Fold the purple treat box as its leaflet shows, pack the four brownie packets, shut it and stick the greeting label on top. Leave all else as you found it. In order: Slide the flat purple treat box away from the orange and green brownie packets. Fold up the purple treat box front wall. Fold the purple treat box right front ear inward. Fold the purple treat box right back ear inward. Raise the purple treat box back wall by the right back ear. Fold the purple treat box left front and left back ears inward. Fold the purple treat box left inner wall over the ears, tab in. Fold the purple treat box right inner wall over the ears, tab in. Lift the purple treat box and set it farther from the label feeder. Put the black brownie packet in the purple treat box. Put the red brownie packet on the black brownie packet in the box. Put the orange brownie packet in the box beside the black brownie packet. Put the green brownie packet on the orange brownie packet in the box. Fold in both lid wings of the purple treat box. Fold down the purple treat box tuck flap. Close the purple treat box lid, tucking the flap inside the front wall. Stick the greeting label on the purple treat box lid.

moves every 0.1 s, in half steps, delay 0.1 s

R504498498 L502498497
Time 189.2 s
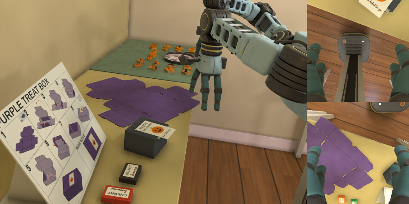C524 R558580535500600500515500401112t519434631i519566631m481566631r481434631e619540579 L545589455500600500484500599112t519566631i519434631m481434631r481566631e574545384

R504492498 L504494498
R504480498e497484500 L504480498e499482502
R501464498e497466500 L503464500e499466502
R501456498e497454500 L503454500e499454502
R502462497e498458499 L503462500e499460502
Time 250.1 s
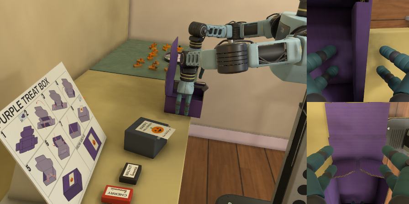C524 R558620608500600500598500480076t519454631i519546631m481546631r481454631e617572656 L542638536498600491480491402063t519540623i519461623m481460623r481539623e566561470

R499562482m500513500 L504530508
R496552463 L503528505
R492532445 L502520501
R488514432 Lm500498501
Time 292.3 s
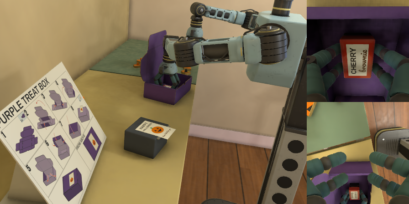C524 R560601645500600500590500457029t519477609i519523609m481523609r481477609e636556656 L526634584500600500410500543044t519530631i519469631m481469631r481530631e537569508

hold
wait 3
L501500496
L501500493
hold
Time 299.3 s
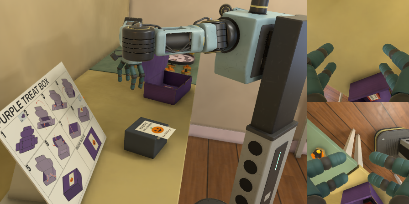C524 R599601660500600500560500420029t519477609i519523609m481523609r481477609e671556635 L484610534500600500442500581079t519548631i519453631m481453632r481547631e494553457

L353530534500538500500
L352530533502540501500
L352530533500540503500
L352530533502540504500
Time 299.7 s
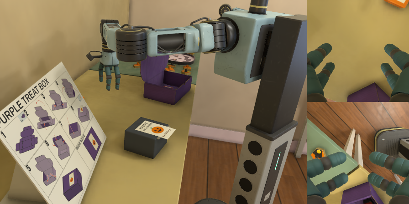C524 R599601660500600500560500420029t519477609i519523609m481523609r481477609e671556635 L461615539502600500459501591082t519549631i519451631m481451631r481549631e489556467

L352530533500540503500
L350530535500540503500
L359528534500540503500
L397520524501530506500
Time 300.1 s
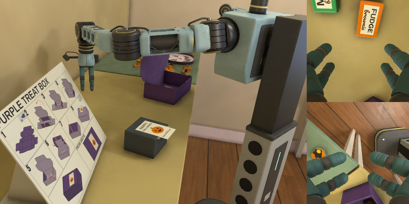C524 R599601660500600500560500420029t519477609i519523609m481523609r481477609e671556635 L437620545502600500480501598082t519550631i519451631m481451631r481549631e484560483

hold
L480502502
hold
hold
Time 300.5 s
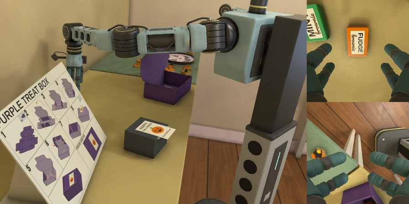C524 R599601660500600500560500420029t519477609i519523609m481523609r481477609e671556635 L427622547500600500490500600082t519550631i519451631m481451631r481549631e484561496

hold
L498528499500498500500t500495500i500504500m500504500r500496500
L497554498
L498572496500496500500t500495500i500505500r500496500
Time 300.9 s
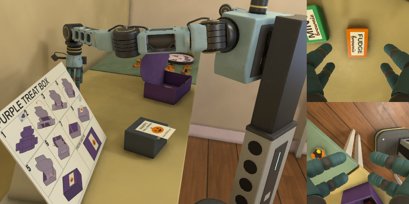C524 R599601660500600500560500420029t519477609i519523609m481523609r481477609e671556635 L427624548500600500490500599079t519547631i519452631m481452631r481548631e484562496

L498574496t500496500i500505500m500504500r500496500
L500566497m500504500r500496500
L501556498t500499500i500501500m500500499r500499500
L501536498t500495500i500506500m500506500r500494500
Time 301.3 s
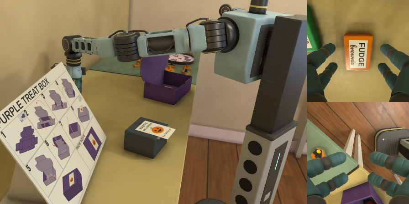C524 R599601660500600500560500420029t519477609i519523609m481523609r481477609e671556635 L426636547500600500488500599069t519543631i519457631m481456631r481544631e485566499

Lt500499500i500501500m500502500r500498500
Lt500496500i500505500m500505500r500495500
Lt500502500i500498500m500499500r500501500
Lm500499500
hold
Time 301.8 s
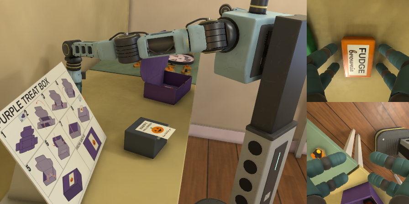C524 R599601660500600500560500420029t519477609i519523609m481523609r481477609e671556635 L426639547500600500488500599064t519540631i519460631m481459631r481540631e485568501

Li500499500
hold
L503496500
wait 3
L503500500t500495500i500505500m500505500r500495500
hold
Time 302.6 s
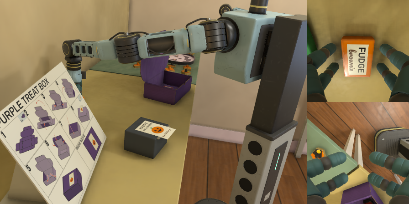C524 R599601660500600500560500420029t519477609i519523609m481523609r481477609e671556635 L426639547500600500488500599067t519542631i519458631m481458631r481542631e485568501

L504502498t500495500
L502502497t500495500i500505500m500505500r500495500
L502502497t500495500i500505500m500505500r500495500
L501502498t500495500i500505500m500505500r500495500
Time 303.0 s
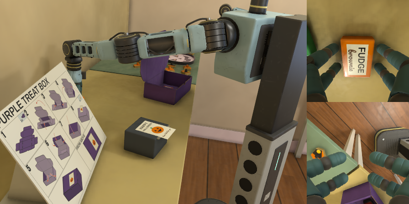C524 R599601660500600500560500420029t519477609i519523609m481523609r481477609e671556635 L426639547500600500488500599057t519536631i519463631m481463631r481537631e485568501

Lt500495500i500505500m500505500r500495500
Lt500495500i500505500m500505500r500495500
Lt500499500i500505500m500501500r500495500
Lt500499499i500503499m500503499r500498499
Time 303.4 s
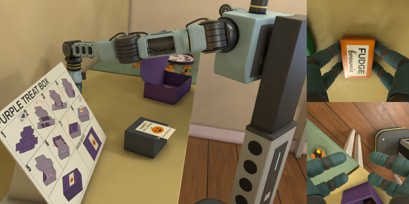C524 R599601660500600500560500420029t519477609i519523609m481523609r481477609e671556635 L426640547500600500488500599047t519531631i519468631m481468631r481532631e485568501

Lt500495499i500508498m500508498r500493498
Lt500491498i500513497m500513497r500488497
L504496498t500490498i500514497m500514497r500486497
L504490498
L511468496500498500500
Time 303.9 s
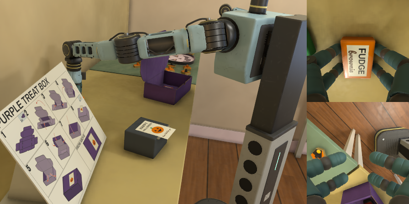C524 R599601660500600500560500420029t519477609i519523609m481523609r481477609e671556635 L426640548500600500488500599045t519530631i519469631m481469631r481530631e485568501

L524436496500496500500
L559420490500488500500
L608428483500478500500e500464383
L649448475501470498500
